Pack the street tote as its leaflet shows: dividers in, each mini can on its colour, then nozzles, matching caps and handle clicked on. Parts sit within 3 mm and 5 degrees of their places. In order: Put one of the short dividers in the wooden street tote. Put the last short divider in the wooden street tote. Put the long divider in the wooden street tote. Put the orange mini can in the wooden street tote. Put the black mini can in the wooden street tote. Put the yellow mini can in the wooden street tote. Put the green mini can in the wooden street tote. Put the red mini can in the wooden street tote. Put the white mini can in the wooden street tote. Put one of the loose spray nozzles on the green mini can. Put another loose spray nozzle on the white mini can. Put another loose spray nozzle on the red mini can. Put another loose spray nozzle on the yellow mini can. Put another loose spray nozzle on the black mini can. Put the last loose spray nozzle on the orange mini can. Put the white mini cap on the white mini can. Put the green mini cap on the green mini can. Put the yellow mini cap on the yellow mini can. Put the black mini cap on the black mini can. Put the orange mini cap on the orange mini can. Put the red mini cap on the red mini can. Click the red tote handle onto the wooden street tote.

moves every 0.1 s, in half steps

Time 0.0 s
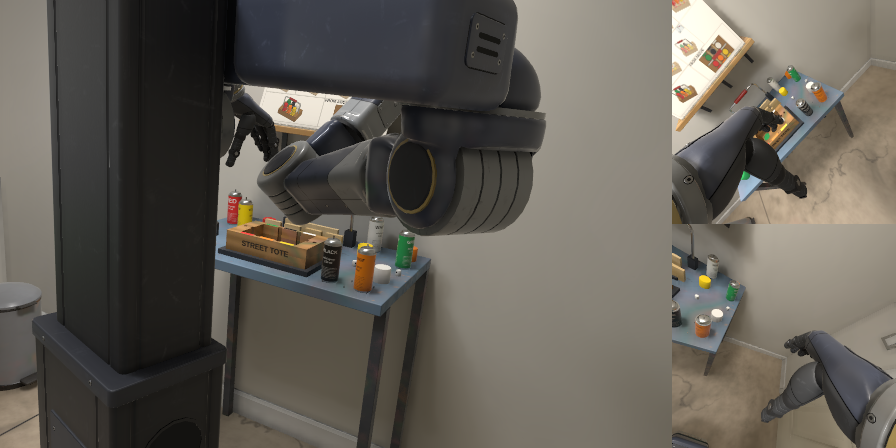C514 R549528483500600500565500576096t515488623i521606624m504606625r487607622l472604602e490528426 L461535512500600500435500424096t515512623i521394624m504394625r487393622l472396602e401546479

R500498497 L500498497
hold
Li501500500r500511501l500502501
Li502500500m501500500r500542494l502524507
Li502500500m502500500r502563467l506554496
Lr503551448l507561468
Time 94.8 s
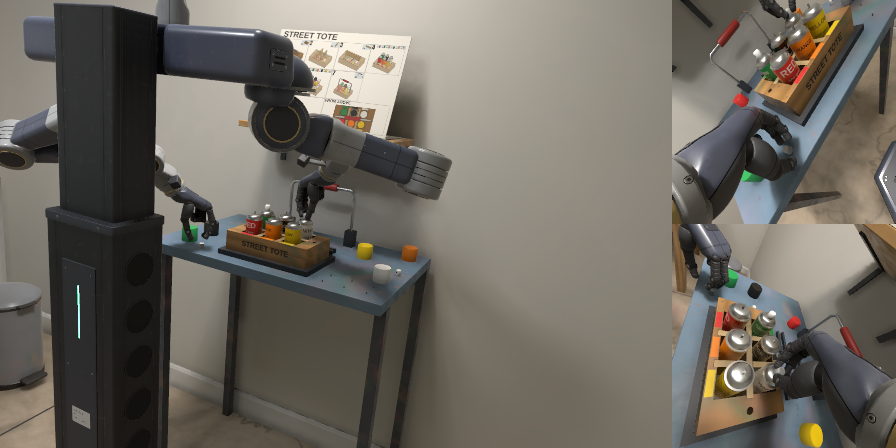C514 R488578588497600505440494580004t518537624i525558625m505554624r490543556l478542551e547530499 L415600584504600503418505442025t516473624i524434625m506433625r490460566l478461559e315546549

R499518496497476500500
hold
hold
hold
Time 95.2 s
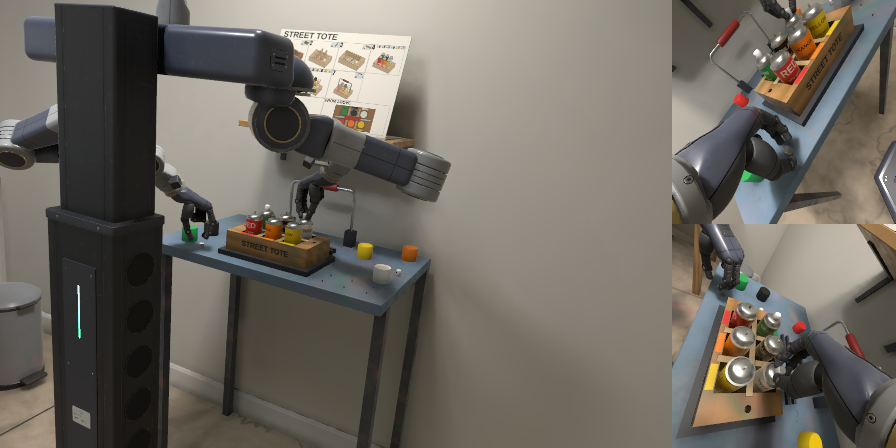C514 R488579588496600505435494576003t518538624i525559626m505553624r490543556l478542551e546531500 L415600584504600503418505442025t516473624i524434625m506433625r490460566l478461559e315546549

hold
R499510496t500518493i497489496m500495498 L504512516
R499506496t500505498i499495498m500501500 L506524530501500499500t499496500i500503500m500504500
R499504499t500498501i500499500m500503501 L505530526t499495500i500504500m500505500
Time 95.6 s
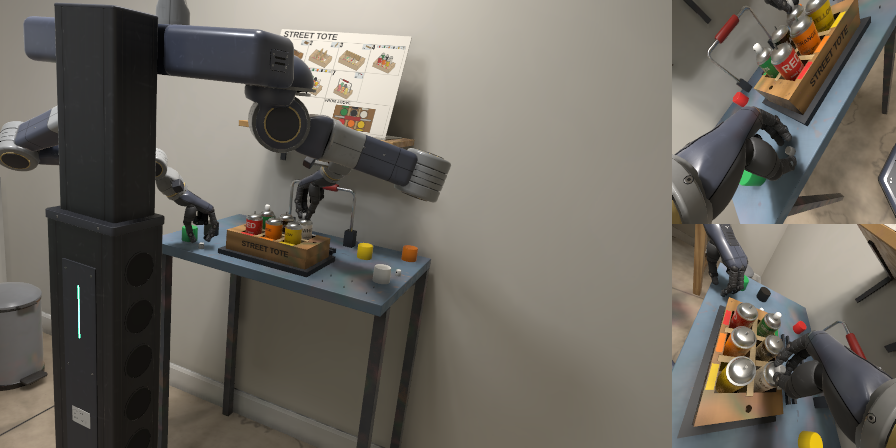C514 R488579588496600504435494576002t518539623i526561626m505551623r490543556l478542551e546531500 L416604588504600503418505442021t515471624i524435625m506435625r490460566l478461559e316547551

R497502500t500496501i500501500m500504501 L502528514i500504500m500505500
R496500498t499496500i499502500m500506501 L501518504t500495500i500504500m500505500
R497496497t500495499i499503499m500507501 Lt500496500i500504500m500505500
R497490497t498491500i499506499m500515502r500500503l500498504 Lt500496500i500504500m500505500
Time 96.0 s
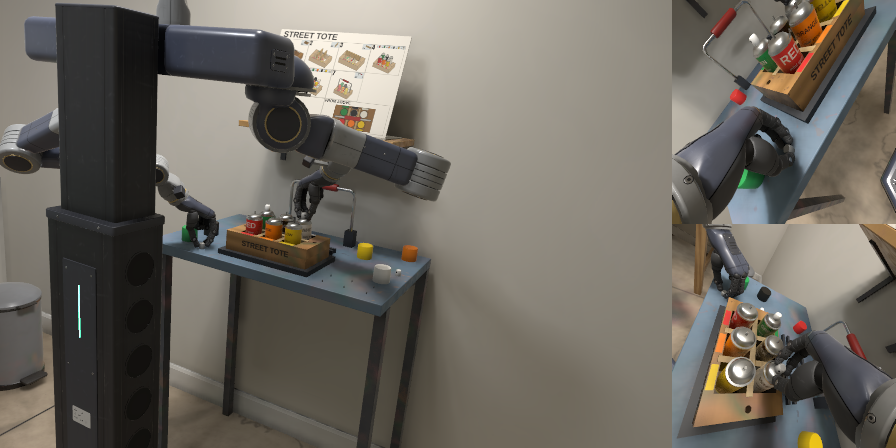C514 R488579588497600504435495575012t518534623i526566626m505556623r490543556l478542551e546531500 L416607590505600503418506443011t515466625i524440625m506441626r490460566l478461559e317549552

R499482499i498505499m501516503r500499504l500499503e504486502 Lt500495500i500504500m500506500
R503464497t498495501i497503499m502515502r500498507l501498506e506478500 Lt500500499i500504500m500500499
R514456495500504500500i498500500m501504501r500499504l500500503e506476495 Lt500498499i500501500m500502499
R547478486500510500500i500498500m500498500r500501504l500500503e508490465 Lt501491497i499502499m500505497r500500499
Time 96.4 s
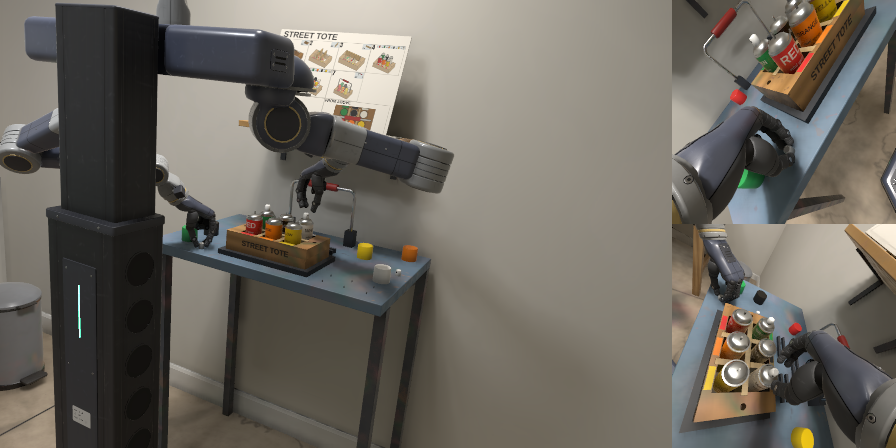C514 R489572587497600504436495576028t516527624i523569625m506571625r490541562l478540556e547527500 L416607590505600503418506442010t515467625i524442626m506442626r490460566l478461559e317548552

R581504479500518500500t499500500m500496500r500500502l500500502e508506438 L500496497t501484495i498504498m500508497r500500497l501500497
R596520473500522500500r500500502e504514431 L503476497t501485496
R598524473500522500500e499516435 L510452499t501487496i499505498r500500497
R596528473500522500500r500499501l501500501e495516439 L531436498500496500500i499506498r500500497l501500498
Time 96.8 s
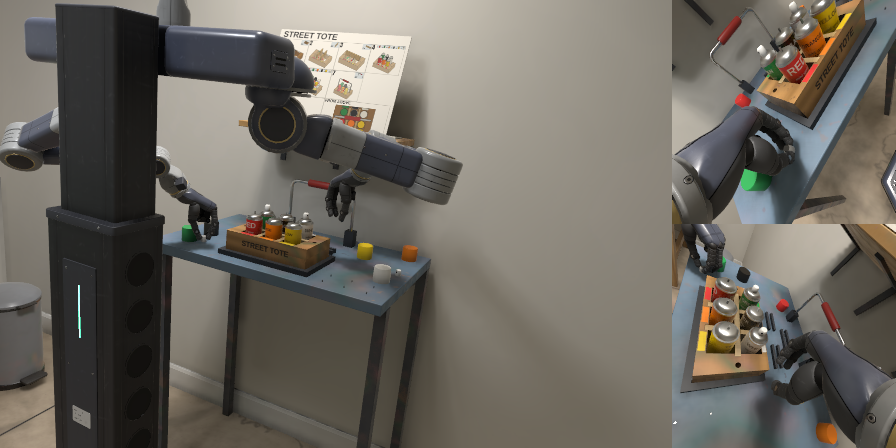C514 R511576582497600505450494586025t515527624i524567625m506567625r490541565l478540558e548529485 L418600590504600503419505442007t516464624i524442625m507442626r490460563l479461556e317547554

R591532475500524500500r500499501e492518445 L555430498500490500500r500500497l500500498
R591538475500526500500r500499501e490518449 L571430497501488501500t500488496r500500497l500500498
R590544473500528500500l500499501 L575432495501488501500t500487496m499508497r500500497l500500498e599546591
R587546473499530499500 L577434494500490500500t500488496l500499498e609528595
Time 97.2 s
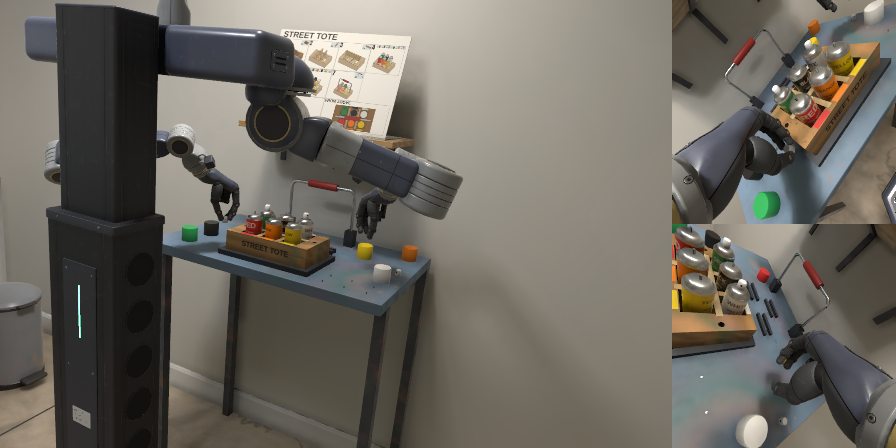C514 R532585576498600505468494595025t515527624i524567625m506567625r490540566l479539560e546533474 L434584589504600504424505435007t516464624i524442625m506442626r491460559l479460553e333557569

R584548473499530499500 L578436493500490500500r500499498l500499498e619512594
R582548473501528499500 L577438491500490500500t500487496e624496589
R573548475501526499500 L571446491500492500500t500488496m500507497r499499499l500499499e616482575
R550546483500518500500 L553476492500494500500r499499499l500499499e578488542
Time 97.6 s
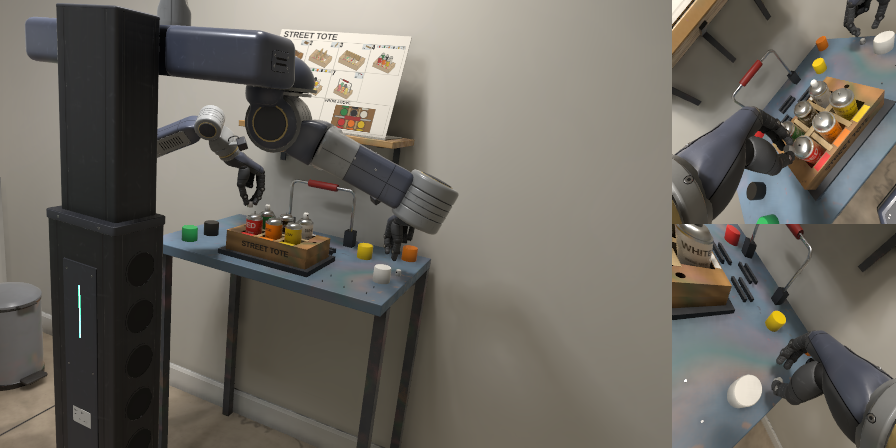C514 R549596571499600506488494599025t515527624i524567625m506567625r490540566l479539560e543538467 L450572588503600503429505430007t516464624i523442625m506443626r490459557l478459552e359557588

R523540492500510500500 L530504494501496499500
R504522496 L510510496r500499499
L500504497r500499499
Lt499488496
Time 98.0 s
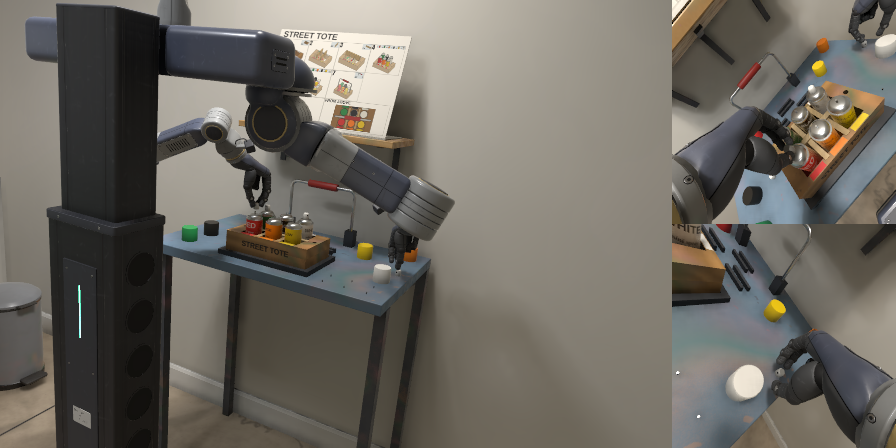C514 R551600571499600506491494599025t515527624i524567625m506567625r490540566l479539560e541541466 L453574587504600504430505429007t516464624i524442625m506443626r490458556l478459551e364557589

Lr500498499
hold
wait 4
R497498500
hold
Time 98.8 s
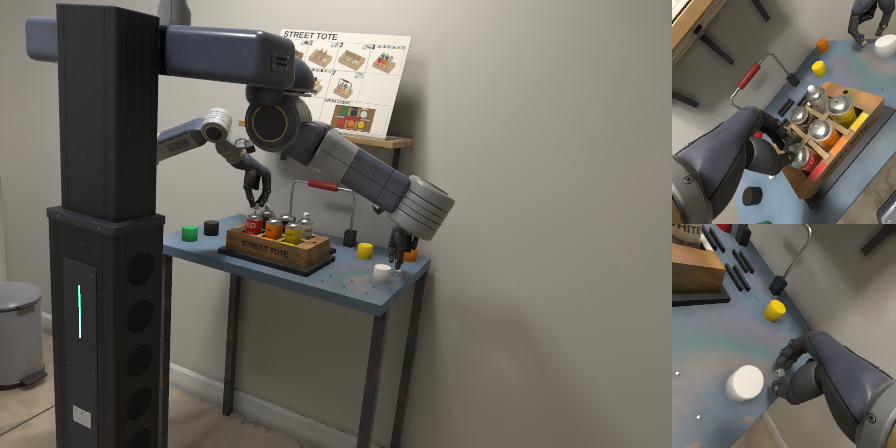C514 R551600571499600506491494599025t515527624i524567625m506567625r490540566l479539560e541541467 L453574587504600504429505429007t515464624i523442625m506443626r490457556l478459551e364557589

R497498500
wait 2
L497500500t500483494i499507497m500509495
L494502500500502500500i499508497m500510495
L494514500500508500500t500482493
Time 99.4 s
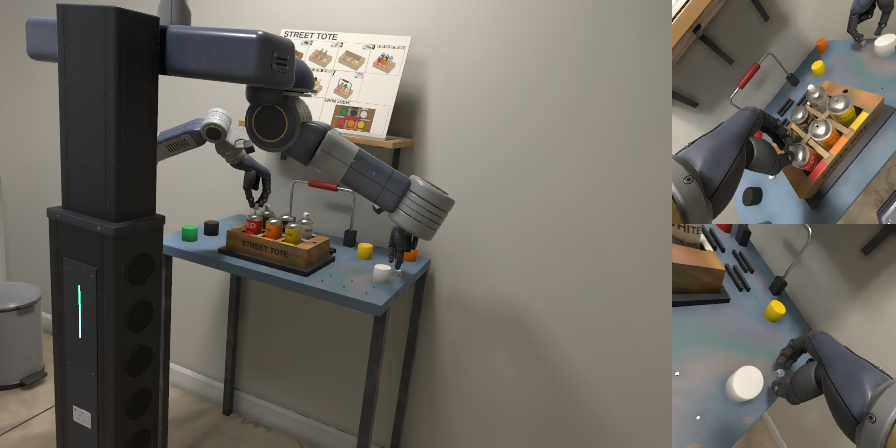C514 R551600571499600506491494599025t515527624i524567625m506567625r490540566l479539560e541541467 L453574587504600504428505430007t515464624i524443625m507443626r490457556l478459551e364557589

L496524498500516500500
L496520498500526500500
L496518498500534500500t501480493m499511495
L496518498499538501500t501478491i498508497m499512494
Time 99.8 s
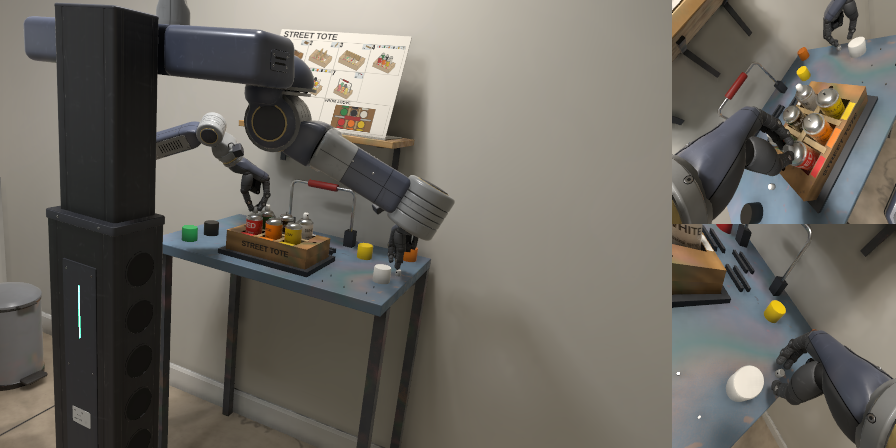C514 R550600571499600506491494599025t515527624i524567625m506567625r490540566l479539560e541541467 L452577587505600504415506447006t515464624i524443624m507443625r490457556l478459551e357557586

L496518498499538501500t501475490i498510497m498513494e465482497
L496520498499538501500
L496520498499540501500t503475490i497510496m499513494
L497520500499540501500
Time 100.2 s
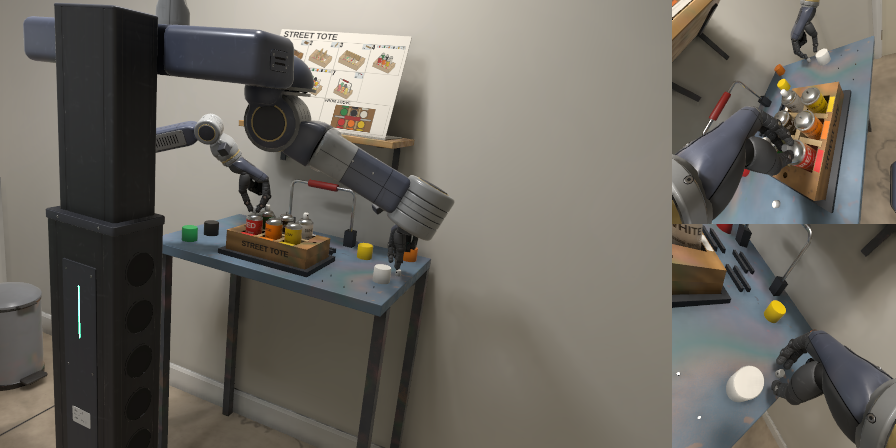C514 R550600571499600506491494599025t515527624i524567625m506567625r490540566l479539560e541541467 L452577587506600503404507474004t516462624i524444625m505443625r490457556l478459551e350553587

L499520501499538501500
L500516500499538501500
L497514500500536503500
L497514500499524501500
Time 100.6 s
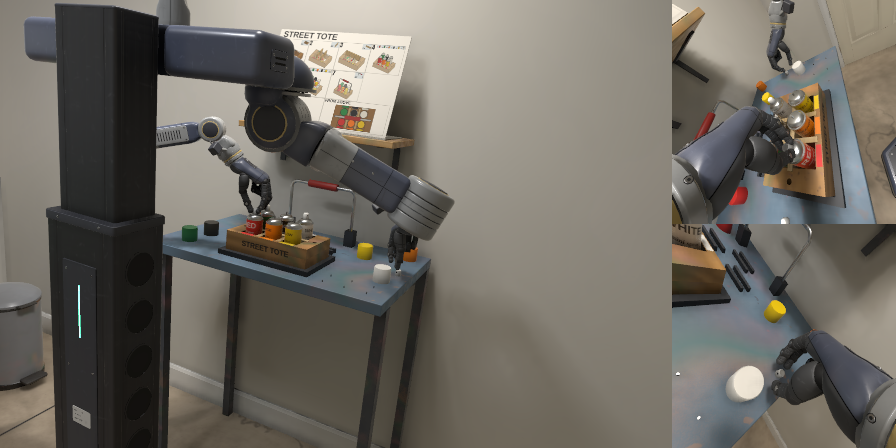C514 R550600571499600506491494599025t515527624i524567625m506567625r490540566l479539560e541541467 L452578588506600501400506500004t519462624i524442625m505444625r490457556l478459551e348549588

hold
hold
hold
hold
R508510512 L497510497t499488496i499507498m500506498
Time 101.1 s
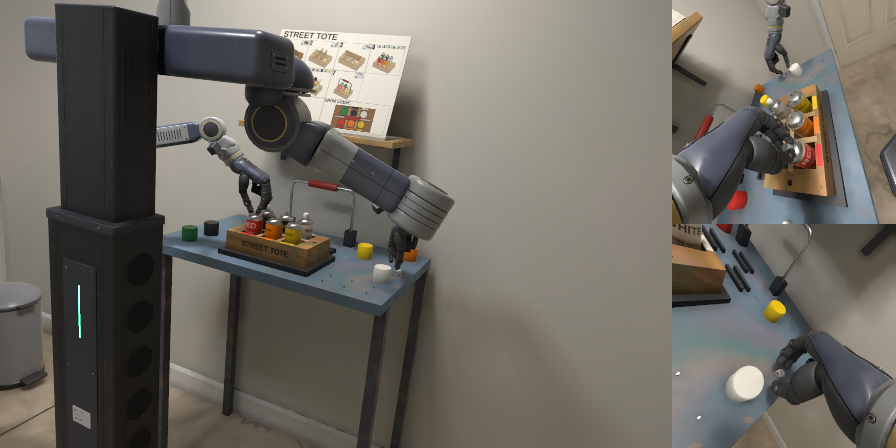C514 R551601571499600506491494599025t515527624i524567625m506567625r490540566l479539560e541541467 L452578588507600501400507502004t519462624i524441625m505444625r490457556l478459551e348549588

R518522525t500504500i500497500m500495500 L499506496t500499500i500501500m500501500
R513530523t500505500i500496500 L500504497t500502500i500499500m500499500
R508530512499500499500i500496500m500495500 L501502499500500503500t500503500i499497500m500497500
R503516503t500504500i500496500m500494500 L500500497t500503500i499496500m500496500
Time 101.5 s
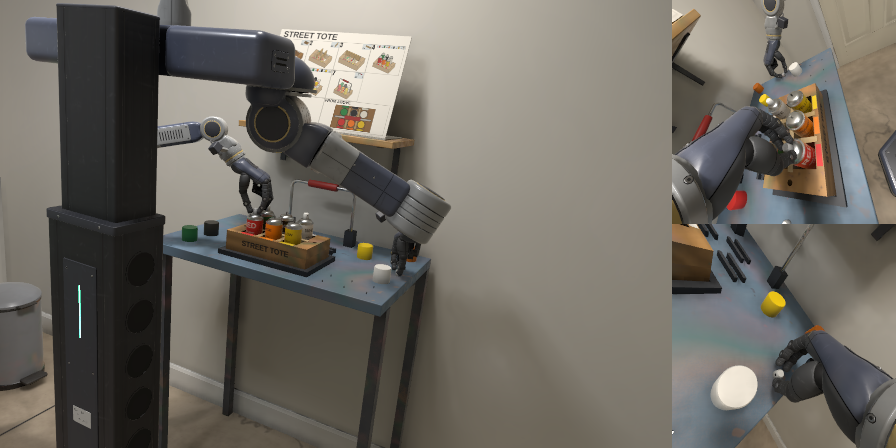C514 R554607575499600505491495599016t515532624i524563625m506562626r490540566l479539560e541544472 L452578588505600500400505502010t519465624i524439626m505441625r490457556l478459551e348548589

R499504499t500504500i500496500m500495500 L500496497t499507500i500493500m500492500r500501502l500501501
Rt500504500i500496500m500494500 L500488497t497509500m501492500r500504504l501503503
Rt500502500i500496500m500497500 L497480500t497506500r500501505l500502505
Rt500499500i500496500m500499499 L493466504500498500500t497503500i500499499r500501503l500501503
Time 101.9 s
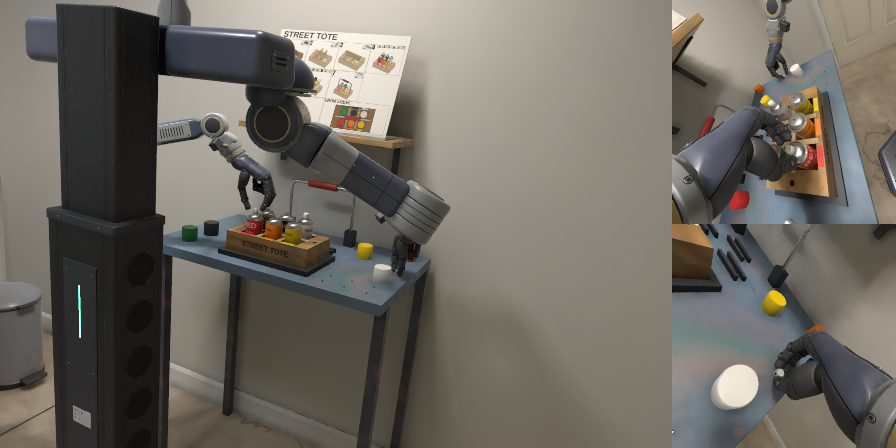C514 R554607575499600505491495599010t515533625i524559625m507558626r490540566l479539560e541544472 L452575588505600500400505501025t517473624i524433626m506433625r490459560l478461555e349547590

Ri500495500 L485460514500492500500i500500499r500499504l500500502
Rt500506499i499499500m500496499 L468482536500480500500l501500502e471490489
R497494497t501513497i499498499m499494498r500500498l500501498 L449514559500468500500r500499503e450506467
R493476498t501516495i499497498m499493497r500500497l501500497 L443536562500464500500r500500502e449522454
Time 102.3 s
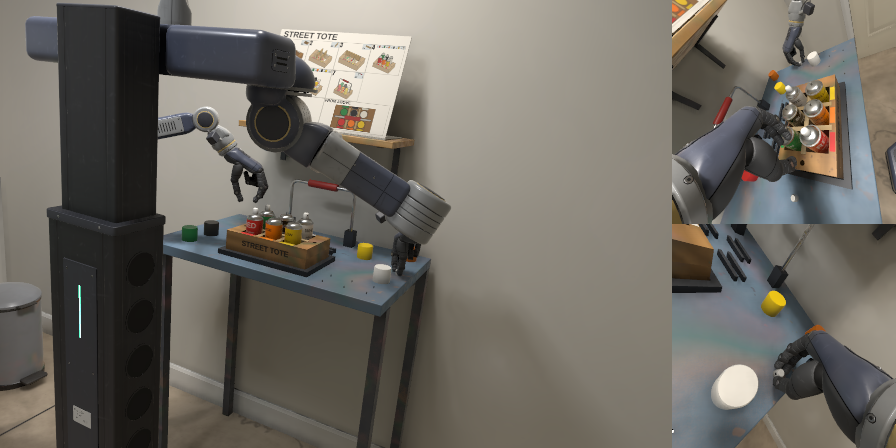C514 R554607575499600505491495599008t515534625i524558626m506557626r490540565l478539560e541544472 L446573596505600501401505487026t515473624i524433625m506433625r490458563l479461557e343546587

R486456500i499495498l501501497 L446546556500462500500l500500502e459530451
R458450499500504500500i499494498m500492497r500500497l501501497 L455556548500462500500r500501501e469534449
R429452498500506500500t500512496i498493498m500491497r500500497 L462566538500462500500r500501501l500500502e480540450
R412456497500506500500t500513496l500500498 L465568533500464500500r500501501e488542449
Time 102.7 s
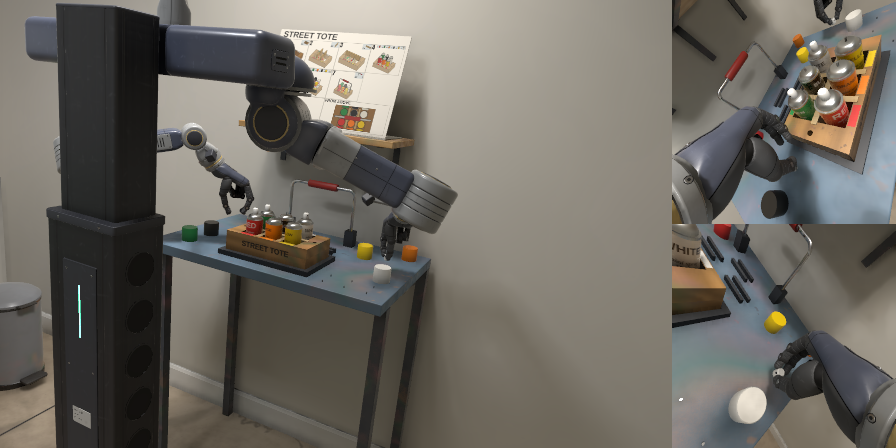C514 R543596575500600505494495600007t516536624i524558625m506557626r490540561l479540555e543539470 L435587608505600502410505456026t515473624i524433625m506433625r490459565l479461559e336553576

R408458498500506500500t500515495i498492497m500490495r500500497l500500498 L468566530501466501500r500501501e493540452
R408460498500506500500t501517494l500500498 L477562522501476501500e498534460
R407460497501506501500t501518494i499492497m499490495r500501497l500501498 L487552509500488500500e501526472
R407460497501508501500l500501498 L494528503e500512486
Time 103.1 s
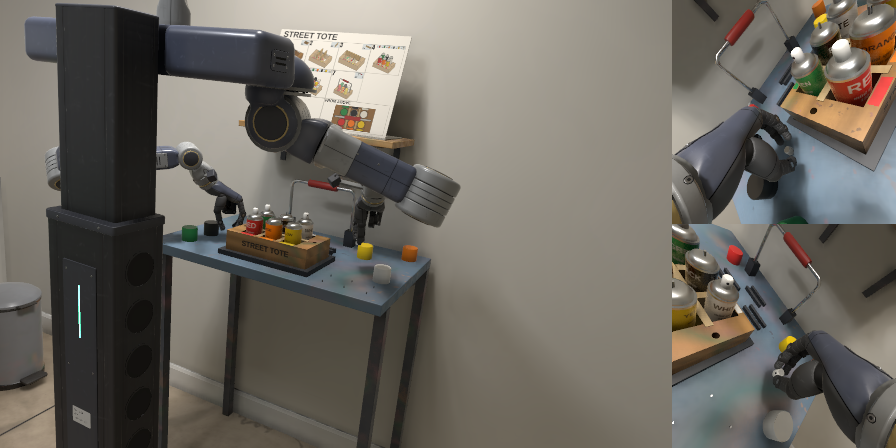C514 R525588575500600505498495600006t516535624i524557625m507556626r491540558l479540553e544536470 L431599612504600502418505443026t515473624i524433625m506433625r490460566l479461560e335561567

R408460498499508501500l500501498 L499508499e500504497
R407460500499506501500t500517494r499501499 Le501500501
R405460498500506500500
R407460497500506500500i497490496m500494497r499501499
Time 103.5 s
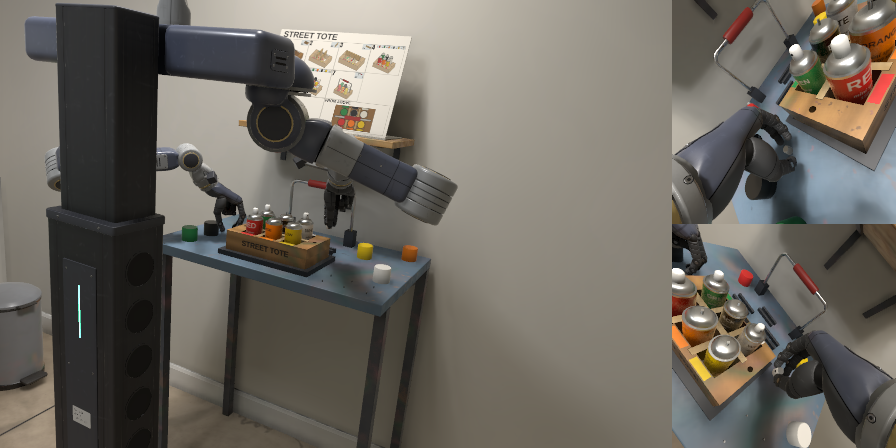C514 R502578575501600505503495600002t515538624i525560626m505550623r490541557l478541551e545537479 L431600612504600502418505443026t515473624i524433625m506433625r490460566l479461560e335561567

R408462498499506501500
R411462499499506501500i496487495m501501501r500502499
R418468497500506500500e493494595
R442494497e489500565
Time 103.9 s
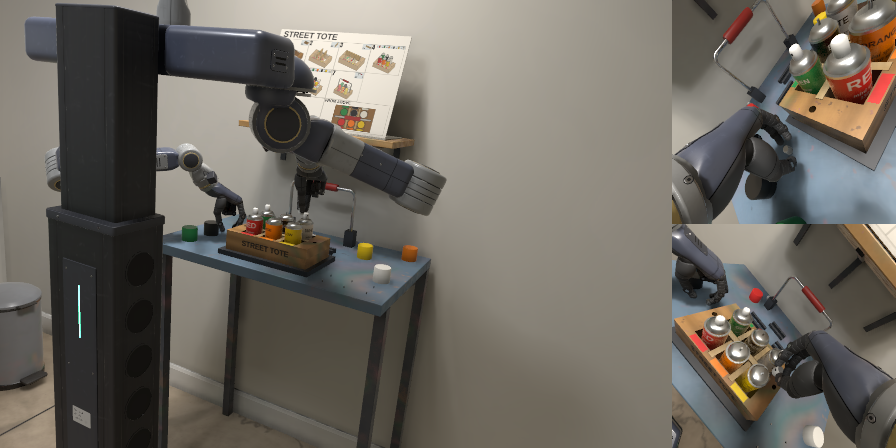C514 R483571575501600505508495600001t514540623i525562626m506550623r490543556l478541551e544538499 L431600612504600502418505443026t515473624i524433625m506433625r490460566l479461560e335561567

R468520498500502500500e491512528
R487520498
R497506497t502512495m500502501
hold
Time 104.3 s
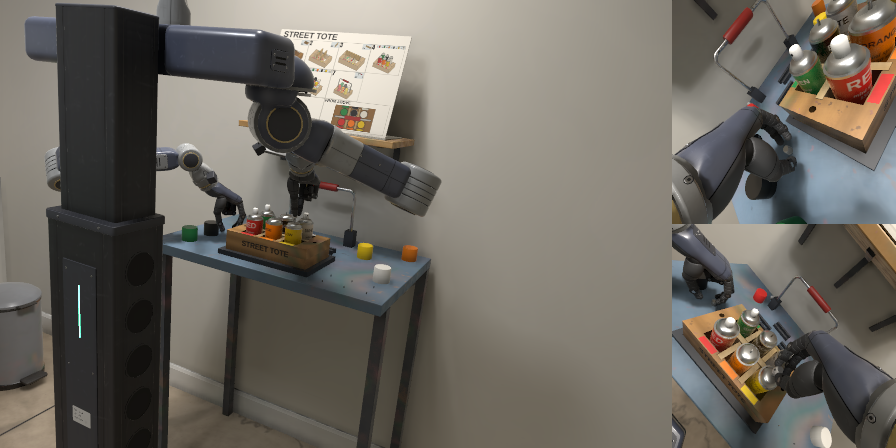C514 R481574574501600505509495600001t515540623i525562626m506550623r490543556l478541551e543539503 L431600612504600503418505443026t515473624i524433625m506433625r490460566l479461560e335561566

hold
hold
hold
R501500499
R503502497t501512496i497485495m501503502
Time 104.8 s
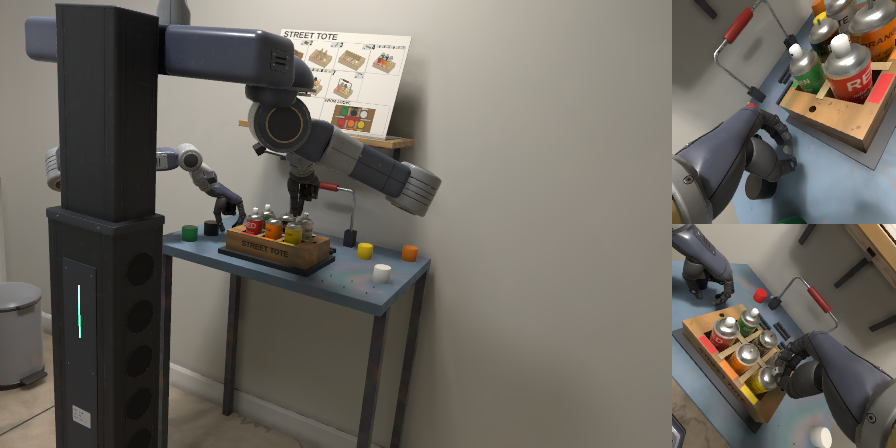C514 R481574574501600505508495600001t515540623i525562626m506550623r490543556l478541551e543539502 L431600612504600502418505443026t515473624i524433625m506433625r490460566l479461560e335561566

hold
hold
Ri496484494
hold
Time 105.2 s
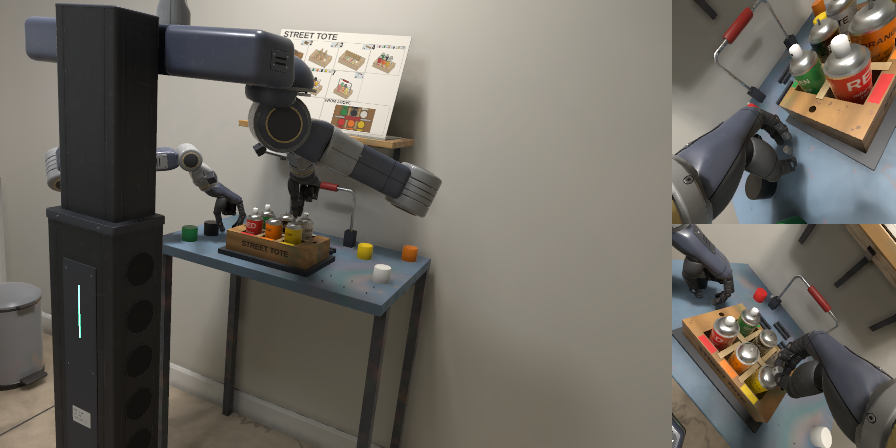C514 R481574574501600505508495600001t515540623i525562626m506550624r490543556l478541551e543539502 L431600612504600502418505443026t515473624i524433625m506433625r490460566l479461560e335561566

Rt501515494i495479491m500502501
R502498496t502519492i496477490m500500501
R502500493t502520492i496477490m500501501
R502512493501492501500i495477490
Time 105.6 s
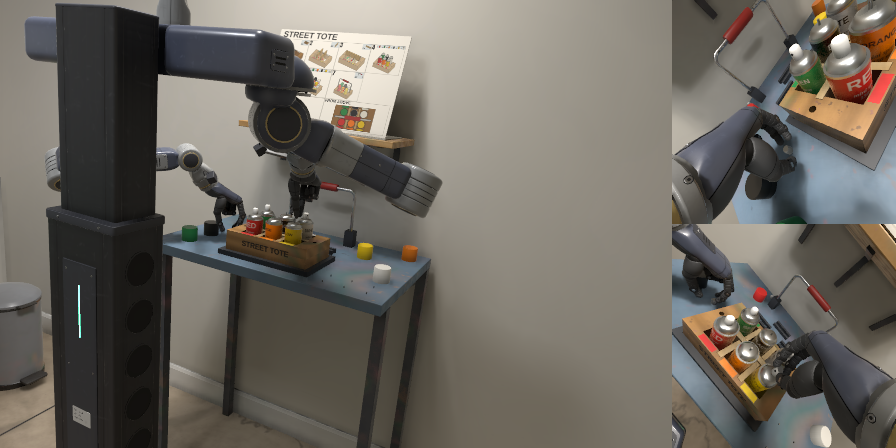C514 R481574574501600505508495600000t513540623i527559625m506550624r490543556l478541551e543540501 L431600612504600502418505443026t515473624i524433625m506433625r490460566l479461560e335561567

R502524496501484501500m500499500
R502522496500474500500t505520491i496481492
R502520496499466499500m501502501
R503520497499462499500
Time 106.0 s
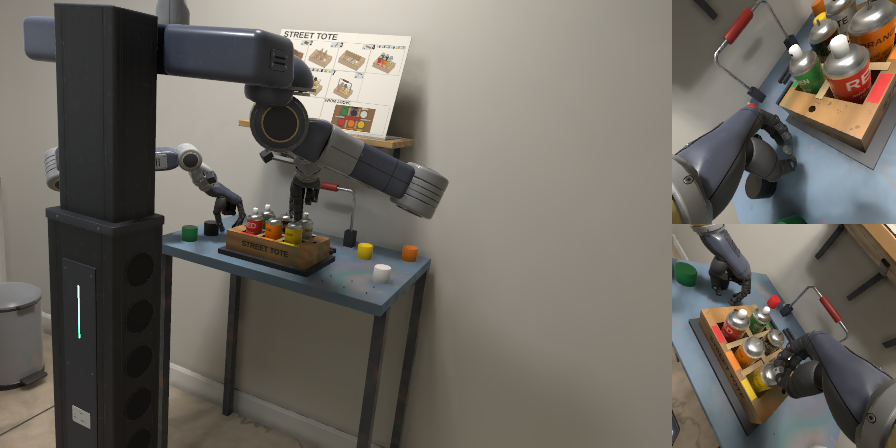C514 R482577574500600507486493599000t514540623i526560626m506550623r490543556l478541551e545538494 L431600612504600503418505443026t515473624i524433625m506433625r490460566l479461560e335561567

R502520496497460500500t504521491i496486495m500494496e513466476
R502520496497460500500
R502522496497462500500
R501516499497462500500
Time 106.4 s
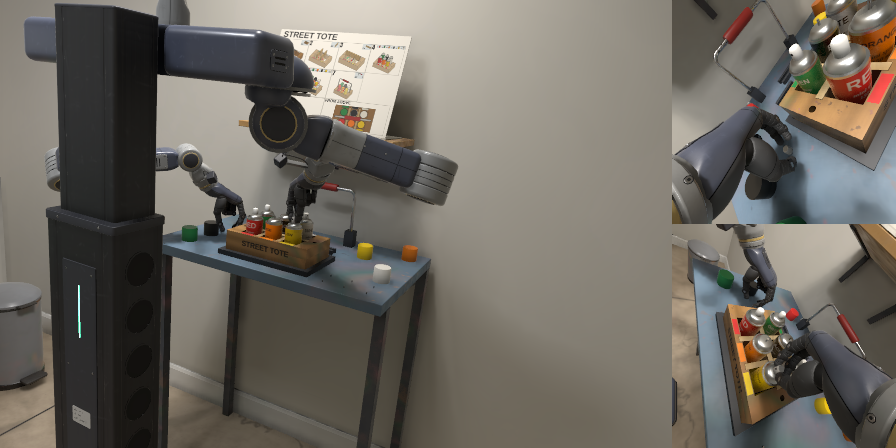C514 R482578574498600506462493592000t515541623i526561626m506548622r490543556l478541551e547531490 L431600612504600502418505443026t515473624i524433625m506433625r490460566l479461560e335561567

R501516499497460500500i496483494m499496498
R501516499497460500500
R501516499499464499500
R500514500499478499500
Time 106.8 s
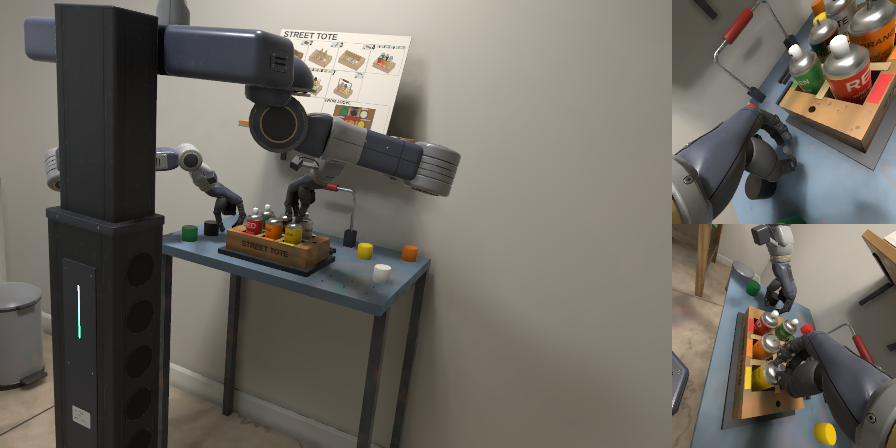C514 R482579574496600505436493577000t516542622i527562626m505547621r490543556l478541551e548527490 L431600612504600503418505443026t515473624i524433625m506433625r490460566l479461560e335561567

R499514499499490499500t501518492i494481493m501498499
Rt502519492i495483494m500496498
hold
hold
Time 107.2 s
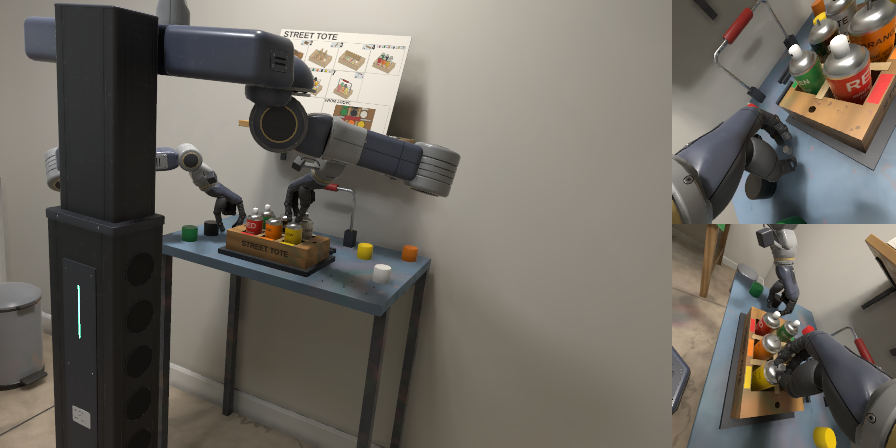C514 R482579574496600505434493575000t516543622i526563627m505547621r490543556l478541551e548527490 L431600612504600503418505443026t515473624i524433625m506433625r490460566l479461560e335561567

R500512494t502516493i496484494m501497499 L502510517
R500512492t501511495i497488496m500498499 L506524533501498499500t500497500i500502500m500503500
R500510494t500504499i499496499m500499500 L506530527t500496500m500504500
R500506494t500499500i499500500m500500499 L504530513t500496500i500503500
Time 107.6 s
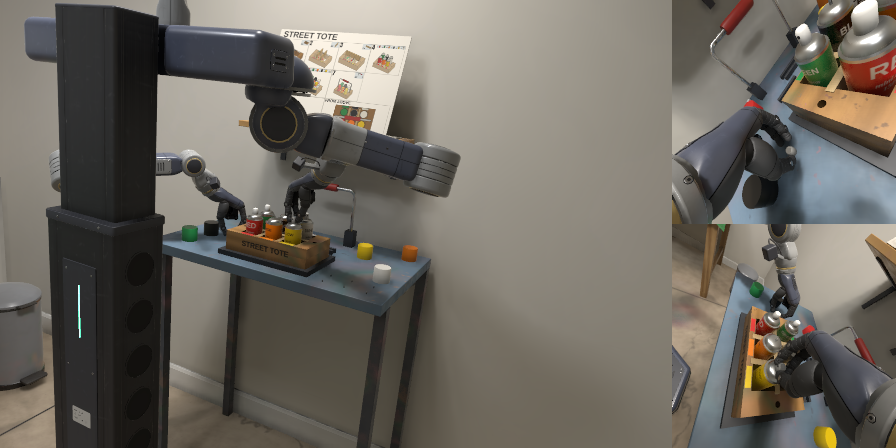C514 R482579574496600505434494575000t516543622i527564627m505548622r490543556l478541551e548527490 L432605617505600503418505442020t515471624i524435625m506436625r490460566l479461560e337562568

R499504496t500497501i499501500m500502500 L500518503t500496500m500504500
R499502496499500499500t499497500i499502500m500503500 Li500503500m500504500
R497498497t499496500i500503500m500505501 L499498499t499497500m500504500
R496496498t499490501i499505499m500516503r500498504l500499502 Lt499497500i500503500m500504500
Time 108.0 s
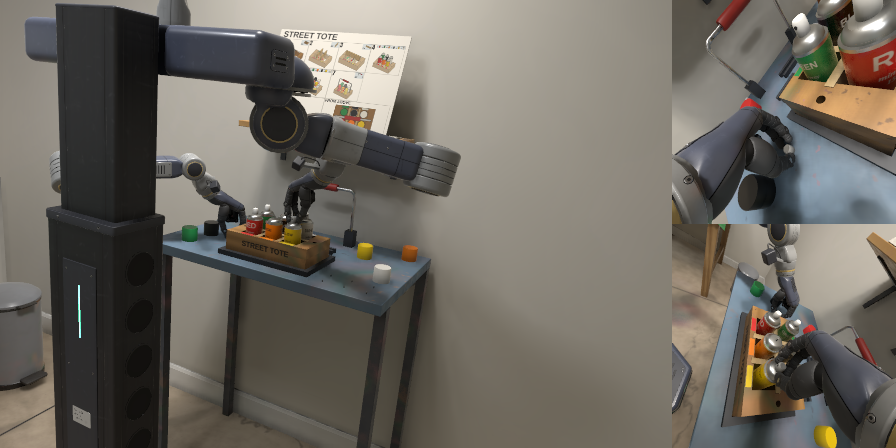C514 R482579574496600504434494575004t516539622i526568627m505550621r490543556l478541551e548527490 L432607617505600503418506442014t515467624i524437625m506440625r490460566l479461560e337563567

R497490500t499489502i498503498m500520504r500499503l500498505 Lt500496500i500503500m500504500
R499480499t499491501i497501498m501520503r500498507l500499504 Lt500498500i500503501m500502500
R506466495500502500500t500495501i499497500m501509502r500500504e504476496 Lt500501500i500503501m500499500
R517456489500506500500t500494500i499500500r500500504l501500502 Li500504501
